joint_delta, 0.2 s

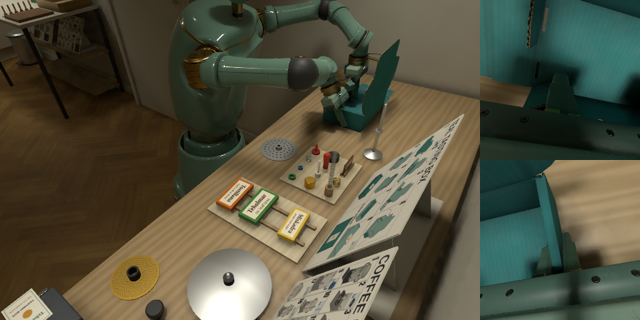R joints 118 8 -111 101 -146 98 -94, 586 -18 19, 49 -16 -86, -29 -96 1, 9. L joints 119 37 -103 98 119 -93 72, 597 170 48, 8 -2 -100, -28 -96 0, 0. Torso joints 116. Base. Camera 625 -1055 666, -32 70 -63, 93 37 -6

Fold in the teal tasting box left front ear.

R495494489498485498510497 L533488511458556460482500 B500500500
